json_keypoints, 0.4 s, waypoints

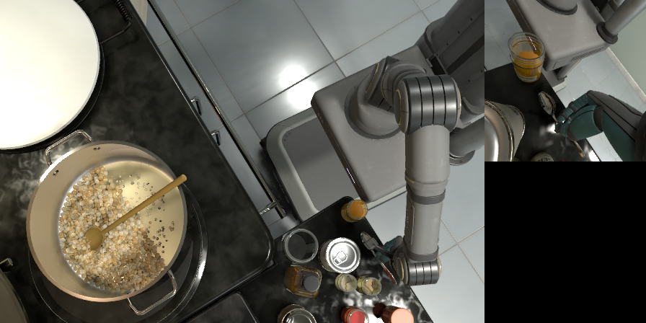R 217 304 30, 49 9 -87, -83 -26 -49, 0, tips 13 34 104, 18 45 105, 3 45 105. Camera 493 174 1209, -8 -17 -98, -90 44 0
{"arm": {"points": [158.7, 293.6, 133.6, 225.7, 306.9, 34.4, 209.1, 301.8, 24.6], "thumb": [13.0, 34.0, 104.2], "index": [17.9, 45.1, 104.7], "middle": [3.3, 45.3, 104.7]}}

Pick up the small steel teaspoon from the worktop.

{"arm": {"points": [137.6, 331.0, 167.2, 229.1, 315.9, 90.4, 215.0, 315.7, 76.2], "thumb": [13.7, 43.3, 101.0], "index": [17.4, 39.2, 102.3], "middle": [3.5, 41.9, 103.2]}}
